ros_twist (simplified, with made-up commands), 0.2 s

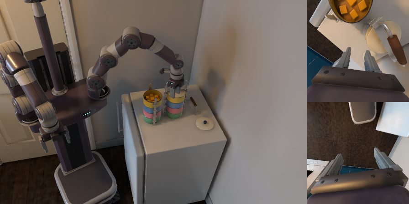R 322 -137 283, 0 0 -100, 0 100 0, 94. L 295 561 261, 5 1 -100, -34 94 0, 43. Base. Camera 1173 -200 1303, -59 41 -70, 54 84 4

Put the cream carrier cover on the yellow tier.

right_twist: {linear: {x: 0.000, y: 0.000, z: 0.000}, angular: {x: 0.00, y: 0.00, z: 0.00}}
right_gripper: {position: 0.094}
left_twist: {linear: {x: 0.148, y: 0.191, z: -0.124}, angular: {x: 0.22, y: -0.34, z: 0.94}}
left_gripper: {position: 0.043}
cmd_vel: {linear: {x: 0.000, y: 0.000}, angular: {z: 0.00}}
